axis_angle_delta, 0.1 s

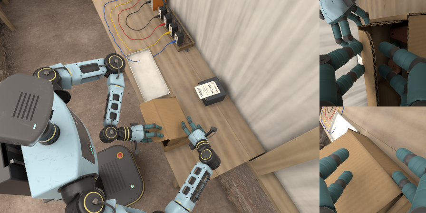R 554 -72 111, 16 83 -53, 48 -53 -69, 61, tips 18 -39 131, 19 38 131, -19 37 131, -19 -39 132. L 388 -53 155, 86 -24 -45, -43 12 -89, 20, tips 19 15 131, 19 -21 131, -19 -19 131, -19 16 131. Base. Camera 283 -329 1101, 16 38 -91, 90 -43 -1

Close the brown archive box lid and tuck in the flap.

right position: 0.0 0.0 0.0; rotation: -0.09 0.83 -0.55 0.2; gripper: 6.2; thumb: 0.0 0.0 0.0; index: 0.0 0.0 0.0; middle: 0.0 -0.3 0.0; ring: 0.0 0.0 -0.1
left position: 0.3 0.0 -0.5; rotation: 0.20 0.97 0.11 4.7; gripper: 2.2; thumb: 0.0 0.2 0.0; index: 0.0 -0.1 0.0; middle: 0.0 -0.2 -0.1; ring: 0.0 0.1 0.0
base: 0.0 0.0 0.0
